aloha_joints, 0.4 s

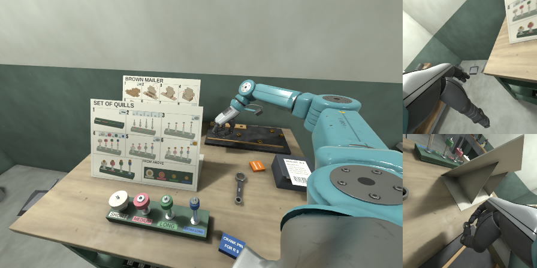R joints 79 81 -73 71 124 -74 -77, 467 -518 898, 1 0 -100, 52 86 0, 5, tips 18 31 107, 18 60 108, 7 43 68. L joints 63 41 -30 122 46 -109 45, 516 235 1001, 0 0 -100, -100 0 0, 96, tips 15 12 123, 21 -106 124, 4 -106 125. Torso joints 241. Base. Head -46 36. Camera 157 -63 1310, 56 -58 -59, -72 -70 0
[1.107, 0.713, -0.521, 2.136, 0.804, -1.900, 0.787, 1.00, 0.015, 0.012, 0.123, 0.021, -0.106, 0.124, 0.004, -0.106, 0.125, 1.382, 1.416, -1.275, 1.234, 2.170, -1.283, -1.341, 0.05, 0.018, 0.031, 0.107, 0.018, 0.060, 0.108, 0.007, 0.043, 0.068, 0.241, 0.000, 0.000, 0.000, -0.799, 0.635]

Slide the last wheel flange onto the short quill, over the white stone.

[1.107, 0.713, -0.521, 2.137, 0.804, -1.900, 0.787, 1.00, 0.015, 0.012, 0.123, 0.021, -0.106, 0.124, 0.004, -0.106, 0.125, 1.372, 1.525, -1.236, 1.598, 2.200, -1.432, -1.469, 0.00, 0.018, 0.037, 0.103, 0.019, 0.053, 0.105, 0.007, 0.043, 0.064, 0.241, 0.000, 0.000, 0.000, -0.796, 0.635]
